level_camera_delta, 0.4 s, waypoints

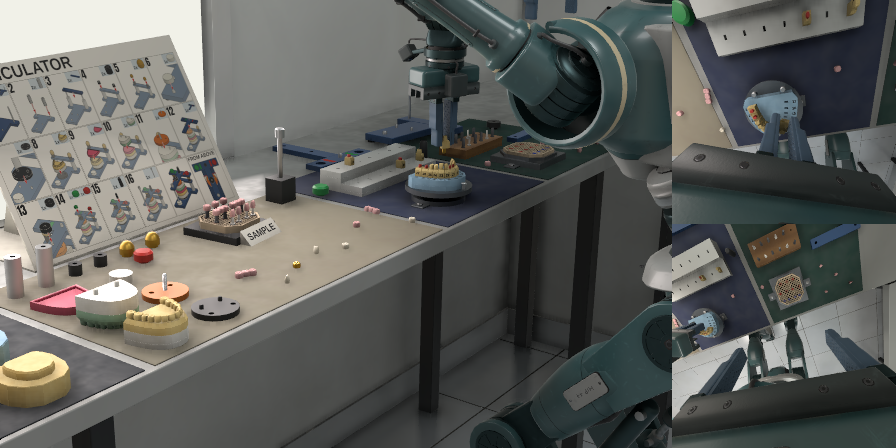R 380 262 1990, 0 100 0, 71 0 70, 110. L 178 453 1822, 0 100 0, 88 0 48, 13. Base. Camera 553, 0 31 95, 100 0 0

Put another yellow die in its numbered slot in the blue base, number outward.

R500500500 L508524498500493500495
